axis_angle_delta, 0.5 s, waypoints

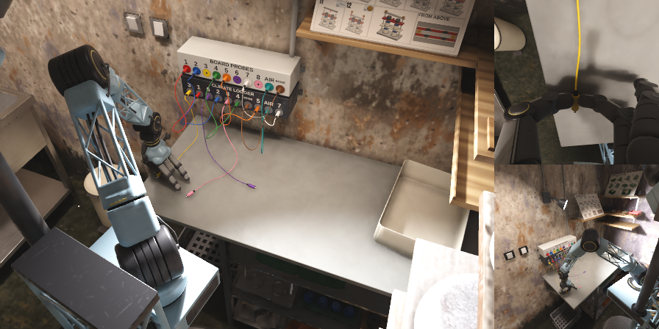R 520 427 23, 0 -3 -100, 3 -100 3, 5, tips 0 -17 156, 30 107 170, 0 11 159, -30 108 170. Base. Camera -249 -486 1239, 59 37 -72, 52 -85 -2

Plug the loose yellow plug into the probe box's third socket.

position: -5.6 -2.0 11.9; rotation: -0.13 0.16 0.98 20.2; gripper: 0.0; thumb: 0.0 1.6 -1.0; index: 0.0 -0.7 0.4; middle: 0.0 -2.7 -1.8; ring: 0.0 -0.6 0.4
base: 0.0 0.0 0.0
